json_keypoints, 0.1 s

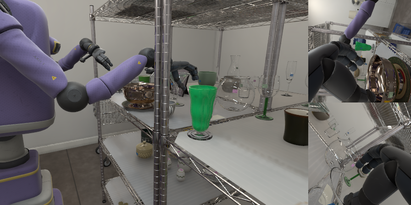R 672 -326 531, 51 -25 -82, 85 6 52, 54, tips 17 5 105, 26 75 107, 7 75 107. L 455 59 574, 59 -33 -74, 18 94 -28, 54, tips 17 -5 106, 26 -75 107, 7 -75 107. Camera 166 -955 643, 47 85 -24, 88 -48 1
{"right": {"points": [610.7, -295.7, 629.4, 640.7, -328.3, 511.9, 704.1, -323.9, 550.4], "thumb": [16.6, 5.0, 105.4], "index": [26.3, 74.9, 106.6], "middle": [7.2, 74.9, 106.6]}, "left": {"points": [384.4, 98.8, 663.1, 461.7, 94.3, 564.2, 448.1, 24.2, 584.6], "thumb": [17.0, -5.5, 105.9], "index": [26.3, -75.3, 106.7], "middle": [7.2, -75.3, 106.7]}}

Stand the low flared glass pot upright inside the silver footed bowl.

{"right": {"points": [610.8, -297.7, 626.2, 641.9, -330.4, 509.4, 703.0, -326.1, 546.4], "thumb": [16.6, 8.0, 105.4], "index": [26.3, 72.4, 106.6], "middle": [7.2, 72.6, 106.6]}, "left": {"points": [384.4, 98.7, 663.2, 461.7, 94.0, 564.4, 448.2, 24.3, 584.6], "thumb": [17.1, -5.6, 105.9], "index": [26.3, -75.5, 106.8], "middle": [7.2, -75.5, 106.7]}}
